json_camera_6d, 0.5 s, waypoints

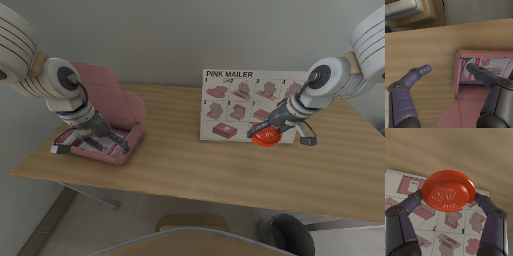R 240 18 439, -5 44 90, -99 13 -11, 85, tips 0 -53 146, 0 48 147. L -250 68 408, 0 65 76, -98 -13 12, 63, tips 0 40 140, 0 -40 141. Base. Head 0 49. Camera 503, 0 -65 -76
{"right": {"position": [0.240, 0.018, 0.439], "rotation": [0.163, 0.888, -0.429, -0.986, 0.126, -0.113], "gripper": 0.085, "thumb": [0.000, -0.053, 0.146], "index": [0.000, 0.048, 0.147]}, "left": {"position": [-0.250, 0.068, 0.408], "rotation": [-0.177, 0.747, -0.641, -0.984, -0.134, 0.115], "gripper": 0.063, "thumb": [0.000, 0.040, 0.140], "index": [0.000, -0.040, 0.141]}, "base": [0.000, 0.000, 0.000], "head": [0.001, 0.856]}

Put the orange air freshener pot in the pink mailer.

{"right": {"position": [0.240, 0.018, 0.439], "rotation": [0.163, 0.888, -0.430, -0.986, 0.127, -0.112], "gripper": 0.070, "thumb": [0.000, -0.038, 0.146], "index": [0.000, 0.025, 0.145]}, "left": {"position": [-0.250, 0.068, 0.408], "rotation": [-0.177, 0.747, -0.641, -0.984, -0.134, 0.115], "gripper": 0.063, "thumb": [0.000, 0.040, 0.140], "index": [0.000, -0.040, 0.141]}, "base": [0.002, 0.021, -0.009], "head": [0.002, 0.856]}
